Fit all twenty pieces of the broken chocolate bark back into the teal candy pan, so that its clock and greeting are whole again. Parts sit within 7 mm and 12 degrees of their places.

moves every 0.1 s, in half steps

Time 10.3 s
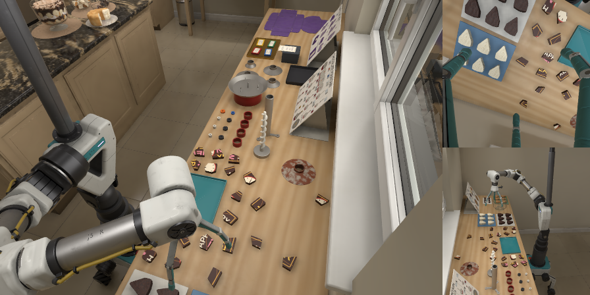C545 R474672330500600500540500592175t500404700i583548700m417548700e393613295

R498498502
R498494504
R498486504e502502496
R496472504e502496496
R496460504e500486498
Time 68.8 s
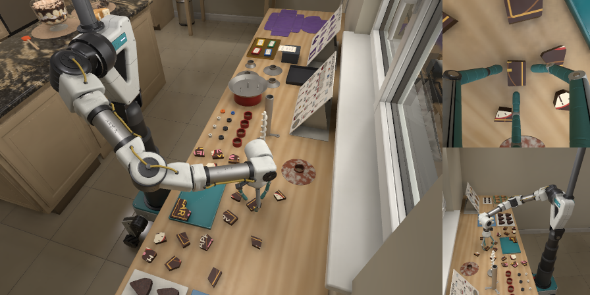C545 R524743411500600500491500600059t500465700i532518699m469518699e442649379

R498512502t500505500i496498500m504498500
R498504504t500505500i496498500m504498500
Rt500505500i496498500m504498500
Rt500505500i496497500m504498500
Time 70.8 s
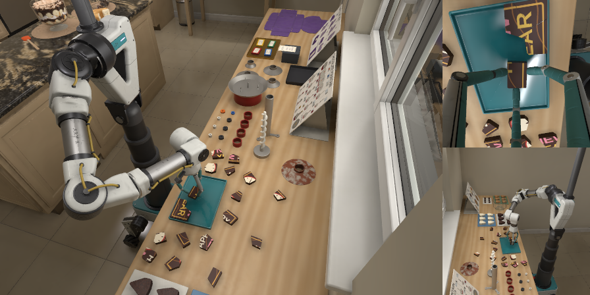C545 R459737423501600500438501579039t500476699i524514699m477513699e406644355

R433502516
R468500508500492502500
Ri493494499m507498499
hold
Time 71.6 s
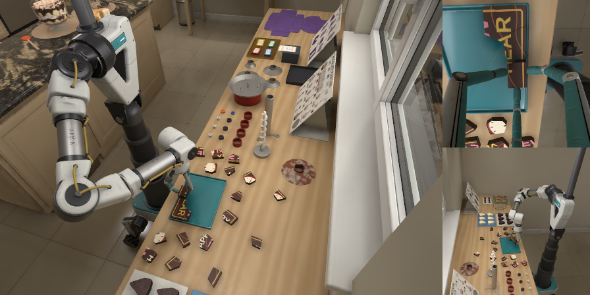C545 R451737424500600500432500574039t500476699i525514700m479514699e402643353

R504502504500504502500
R506506504502504504500
R504510504502502506500
R504516502503500510500
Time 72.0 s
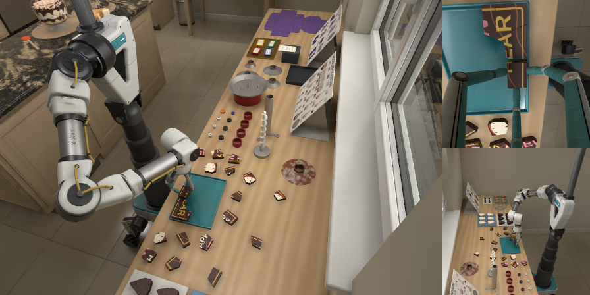C545 R451739425498600501434498575039t500476699i524514699m478513699e403644354

R502522502503500512500
R502520502503500510500
R502514500502500508500
R500506500
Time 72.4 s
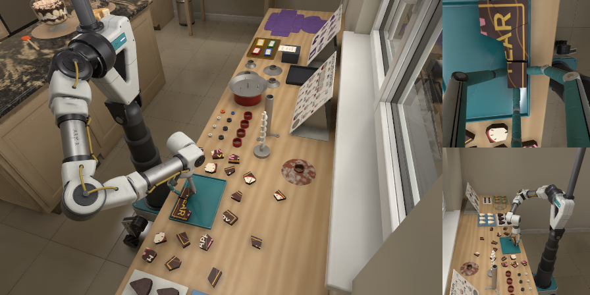C545 R452742425492600503434492575039t500476699i524514699m478513699e405646355

R496500498
hold
R494498498
hold
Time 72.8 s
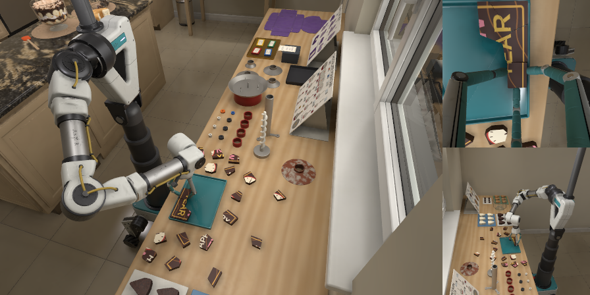C545 R451743424491600503434492575039t500476699i524514699m478513699e405646355

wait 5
R498498502
hold
hold
hold
Rt500503499i496497499m502499499
R498500502t500501500i500500501m500500501
Rt500499500i501500500m499500500
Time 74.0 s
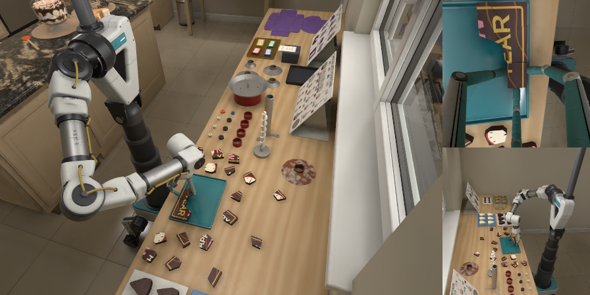C545 R451743424491600503434492575040t500475699i525514700m477514699e405646355

Rt500498500i501501500m499501500
R500496502t500497500i502501499m498501499
R500490502t500497500i502501500m497501500
R498478502498500496500t500491500i507504500m492504500
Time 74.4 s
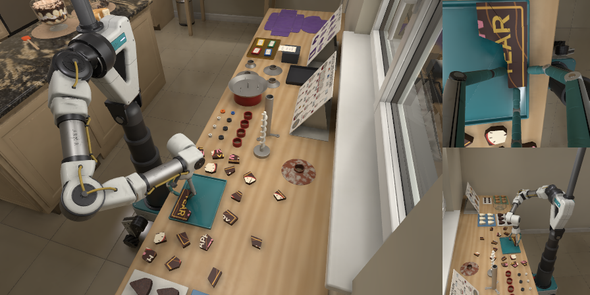C545 R451743424491600503434492575046t500472699i527516699m475515699e405646355

R500470506498496492500t500486500i511506500m488506500
R517472523497482490500i508505500m491505500
R543480546500462492500
R575488576502436494500m498501501e593516541
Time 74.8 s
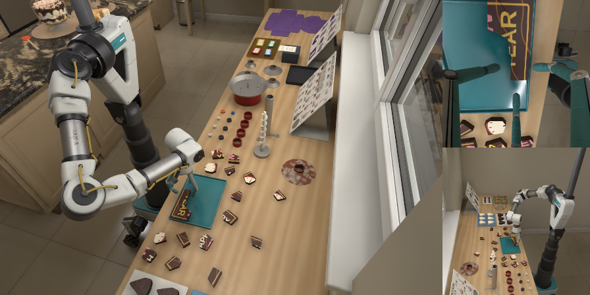C545 R453739425495600502430495571069t500459699i536521700m465520699e407645356

R600490596502416494500e622516559
R613492610500404492500m499500500
R617494615500400494500
R617496615500398494500
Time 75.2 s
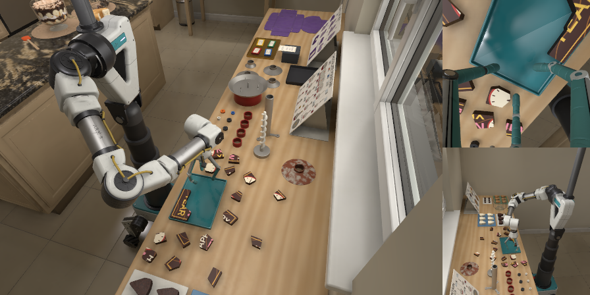C545 R472738444498600500402498521071t500458699i536521700m464521699e430649368

R619498613500398496500
R617502613500398496500
R615504610500402498500
R598508597502416498500
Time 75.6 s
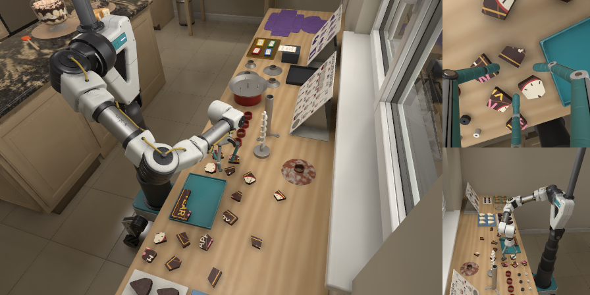C545 R493738463499600499408499462071t500458699i536521700m464521699e451648388

R576510576502434498500
R545508545502458498500
hold
R504498506
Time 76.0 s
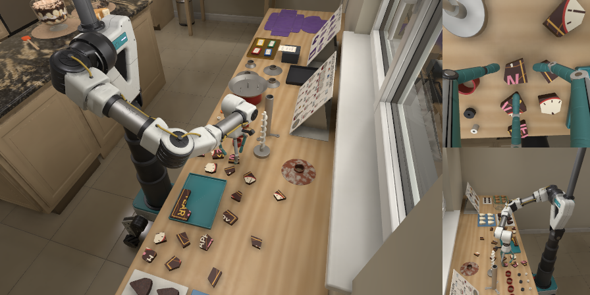C545 R504740473499600500424499435071t500458699i536521700m464521699e458647399

hold
hold
R500512502t500503500i498498500m502499500
R500524502t500505500i496497500m504498500
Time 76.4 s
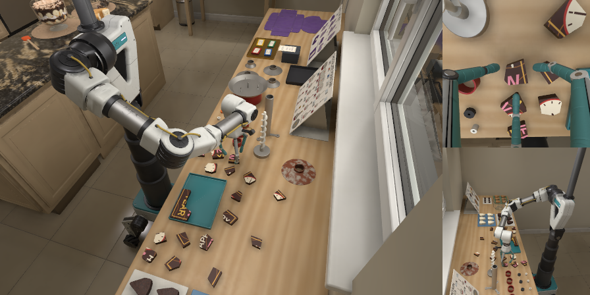C545 R504740473500600500424500435070t500459699i536521700m464521699e458647399

R500530502t500505500i496497500m504498500
R500522502t500505500i495498500m504498500
R500512502t500505500i495498500m504498500
Rt500505500i495498500m504498500
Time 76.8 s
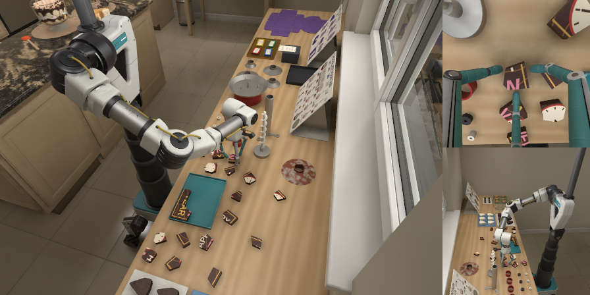C545 R504745473500600500424500435058t500466700i530518700m469518699e458649400

R498500502t500505500i495497500m504498500
Rt500505500i495497500m504498500
Rt500505500i495497500m504498500
R498496502t500505500i495497500m504497500
